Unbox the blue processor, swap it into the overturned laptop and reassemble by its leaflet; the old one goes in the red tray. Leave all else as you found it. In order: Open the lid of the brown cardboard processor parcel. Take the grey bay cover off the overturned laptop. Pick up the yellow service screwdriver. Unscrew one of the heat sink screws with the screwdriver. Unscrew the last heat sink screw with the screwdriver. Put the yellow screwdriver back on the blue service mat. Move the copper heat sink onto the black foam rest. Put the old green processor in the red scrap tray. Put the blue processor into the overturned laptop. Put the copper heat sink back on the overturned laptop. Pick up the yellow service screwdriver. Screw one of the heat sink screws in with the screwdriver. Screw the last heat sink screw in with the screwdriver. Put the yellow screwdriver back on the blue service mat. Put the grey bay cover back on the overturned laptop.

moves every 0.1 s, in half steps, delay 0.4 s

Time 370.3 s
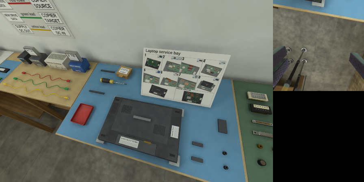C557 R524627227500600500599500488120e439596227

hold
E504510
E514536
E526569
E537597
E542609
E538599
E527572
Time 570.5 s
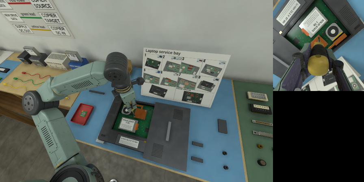C557 R480629317500600501471499596031e395599308

R501504502498618501500e500500500
R501504504498620501500e503500501
R503504503498616501500e504508507
R503504501499618503500e506506506
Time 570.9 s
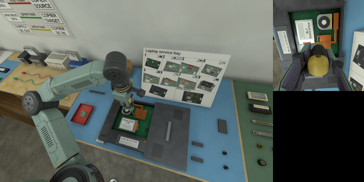C557 R479629317500600501554499584031e395600308

R503504501499612503500e501494497
R501504502498572501500e497488492
R500504500498526501500
hold
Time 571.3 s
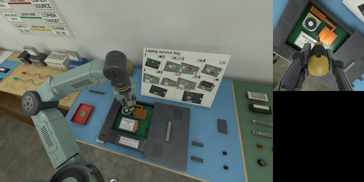C557 R480629318500600501599500514031e396600309

hold
R500496500
R500490500498494501500
R499490498498454501500
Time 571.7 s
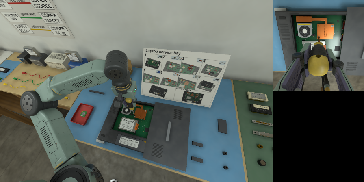C557 R480629318500600501596500472031e395598308

R497496497500408500500
R495498498502388499500e486462467
R497498497502384499500e492480482
R499500496499386498500e496496495
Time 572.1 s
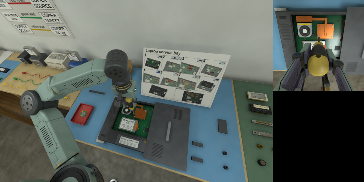C557 R480628318500600500598500478031e395596307

R499500496499384498500e499498496
R499500496500384500500e499500498
R501500497500386500500e503500501
R503500497500384500500e501502504
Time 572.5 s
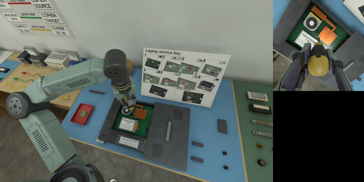C557 R479628317500600501583500556031e393590302

R503500497500384500500e501504504
R503498497500382500500e501504504
R504498499500386500500e501504504
R504500499500382500500e501502504
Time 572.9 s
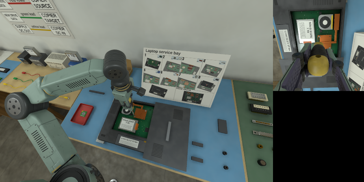C557 R479628317500600500511500599031e394590302

R502500499500386500500e501500502
R503500501500386500500e500498500
R503500501500384500500e502498499
R503500503500382500500e502498499
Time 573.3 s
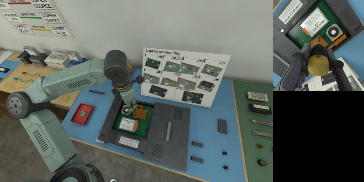C557 R480628316500600500431500573031e394591303

R503500503502382499500e503500501
R503500503500384500500e503500503
R503498501500382500500e501492496
R501498504500384500500e501492496
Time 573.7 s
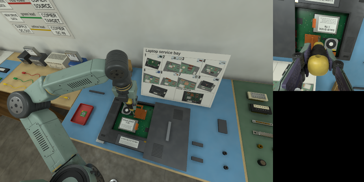C557 R481628316500600500400500495031e395590303

R499500504500390500500e497482484
R499504503500432500500
R498506501500474500500
R500508500
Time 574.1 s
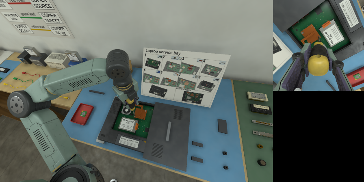C557 R481628317500600500439500421031e395589302

R500508500500508500500
R501506496500548500500
R501504496500592500500e506556542
R501504497498614501500e509558544
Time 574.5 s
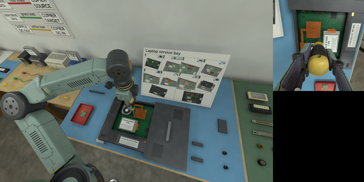C557 R481629317500600500477500403031e395587300

R499504498498618501500
R499504496497618499500e504538524
R497504497497618499500e498514507
R497504497498618501500e495512504
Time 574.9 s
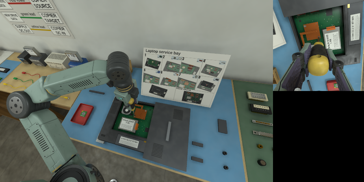C557 R481629317500600501437501422031e396595306

R497504497498620501500e497512503
R497504499498618501500e497504499
R496504499498616501500e492498494
R496504499498618501500e496504499
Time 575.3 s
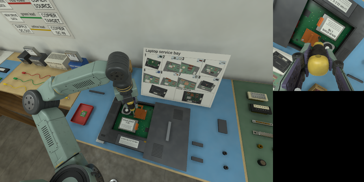C557 R481629316500600501400500497031e396599309

R496504501498620501500e499506503
R499504503496620501500e498502501
R499504503498618501500e500502500
R499504503498618501500e498504501
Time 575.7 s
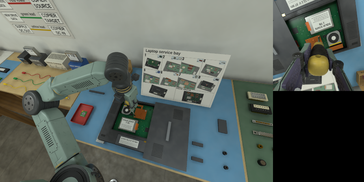C557 R480629316500600502433499575031e395600309

R499504503498618501500e500502500
R501504502498618501500e499498498
R501504502498620501500e503504503
R501504504498618501500e504506505
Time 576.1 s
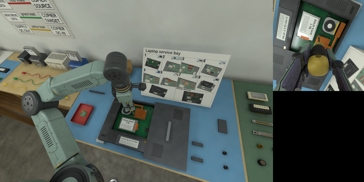C557 R479629317500600501514499599031e395600309

R503504503498620501500e503500501
R503504501499620503500e503500503
R503504501499612503500e504508507
R503504501498570501500
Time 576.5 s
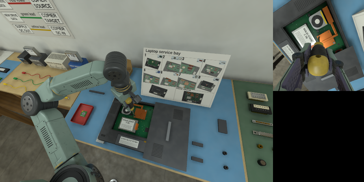C557 R479629318500600501584499554031e395600309

R500504500498528501500
R500504500
hold
hold
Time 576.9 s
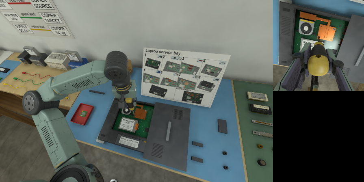C557 R480629318500600501597500477031e396601310

R500496500
R500490500498494501500
R499490498498454501500e493464479
R497496497500408500500e484442459
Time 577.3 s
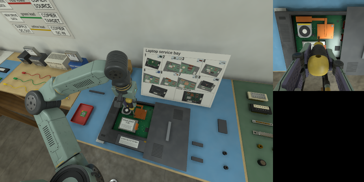C557 R480629318500600501596500472031e396601310

R497498497500386500500
R497498499501386497500e490468472
R497500499502384499500e496496493
R499500496500382500500e499506503
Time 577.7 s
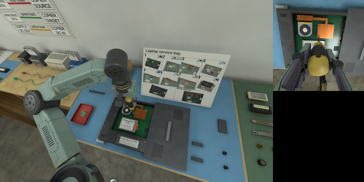C557 R480628318500600500600500496031e395594306

R501500496499384498500e501506504
R501498496499386498500e499504503
R501500497500386500500e501502502
R501500497500384500500e502492495
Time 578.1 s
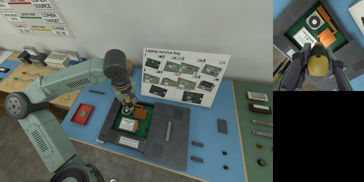C557 R479628317500600501568500573031e394590302

R503500497500384500500e502492495
R503498497500384500500e503498501
R504500499500386500500e504502505
R504500501500384500500e501502504
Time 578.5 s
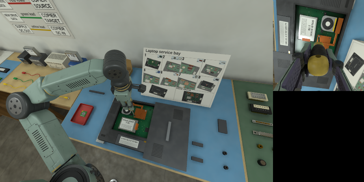C557 R480628317500600500490500599031e394590302

R503500501500384500500e501502504
R503500501500384500500e501500502
R503500501500384500500e503500501
R503500501500384500500e503500501
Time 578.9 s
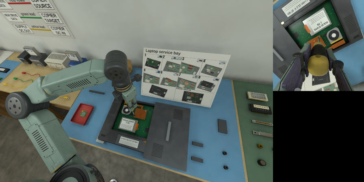C557 R480628316500600500417500556031e394590302

R503498503502382499500e501504504
R501498504502384499500e502506506
R501500504500382500500e498484488
R501500502500390500500
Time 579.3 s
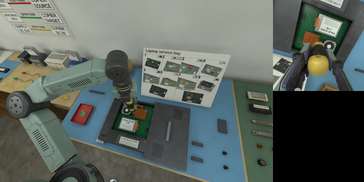C557 R481628316500600500403500474031e395590303

R500502500500434500500
R500506500499476498500
R499510503499496498500
R498510501500508500500
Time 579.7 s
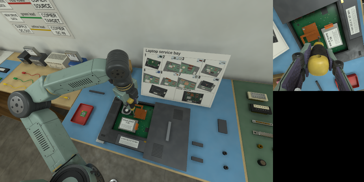C557 R481628317500600500457500410031e395586300

R499510498500548500500e501536527
R501510497501592502500e504560547
R499510498500614500500e508564548
R499510498500616500500e504556537
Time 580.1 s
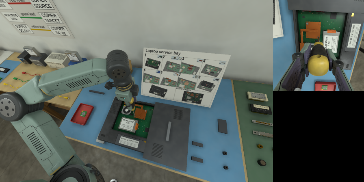C557 R481629317500600500476500403031e394585298

R499510498499620498500e507554533
R499510498497622499500e503536520
R498510501497618499500e495514504
R497510499499618498500e490504495
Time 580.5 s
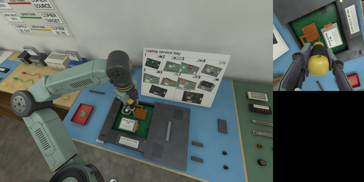C557 R481629317500600501423500437031e396596307

R497510499499620498500e491508499
R498510501497620499500e494510502
R499510503497618499500e494508500
R498510501497618499500e494510500
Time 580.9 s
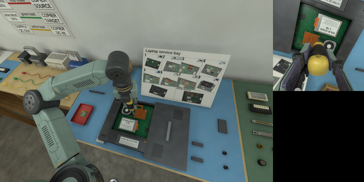C557 R480629316499600501402499519031e396599309

R498510501497620499500e494510500
R499510503496620499500e494508500
R501510502496618499500e496504499
R501510502496618501500e500512506
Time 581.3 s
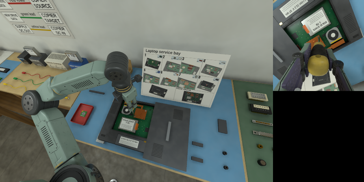C557 R480629317499600502451498587031e396599308

R501510502496620501500e500512506
R501510502496620501500e501504502
R501510502496620501500e501506504
R503510501497620503500e504506505
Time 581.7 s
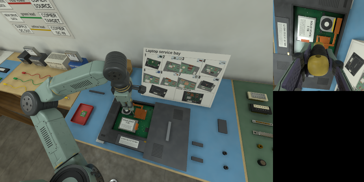C557 R479629317500600502534498594031e395599308

R503510501497618503500e506506506
R503510501497612503500e503500501
R501510502497570503500e499496498
R500510500497528503500e497498499
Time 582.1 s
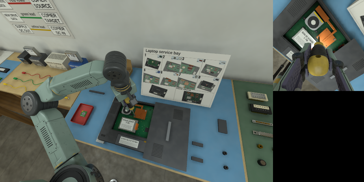C557 R480629318501600502594498535031e395600309

hold
hold
R498502501
R498494501498494501500
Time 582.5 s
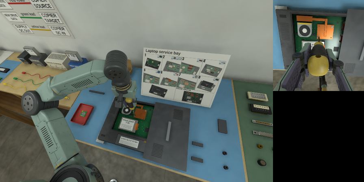C557 R480629318501600501596499473031e395599308

R500490500498454501500
R497492497500410500500
R497498497500388500500e488456464
R497500499502384499500e492482484
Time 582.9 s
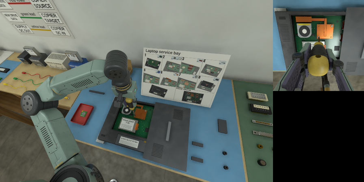C557 R480629318500600500596500473031e396598308

R497500499500384500500e497498497
R499500496499384498500e497502499
R501500496500384500500e499496496
R501500497500386500500e501494497
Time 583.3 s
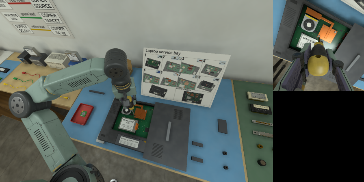C557 R480628318500600500593500538031e394591302

R501500497500386500500e500500500
R501500497500384500500e501504502
R504500499500386500500e501502504
R504498499500386500500e503498501
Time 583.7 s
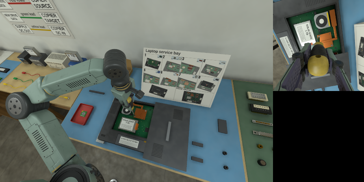C557 R479628317500600500532500595031e394590302

R504500499500384500500e502498499
R503500501500382500500e503500501
R503500501500384500500e501502504
R503500501502384499500e502504506
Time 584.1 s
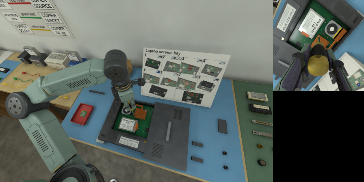C557 R480628317500600500449500586031e394590302

R503500501502384499500e504506507
R503500503500384500500e504506507
R503500503500384500500e503494497
R501500504500386500500e500490494
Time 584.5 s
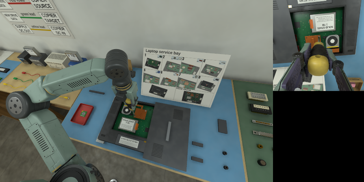C557 R481628317500600500401500516031e395590303

R501498504499386498500e499486490
R499498504499390498500e498484488
R499500503500432500500
R500500500500476500500
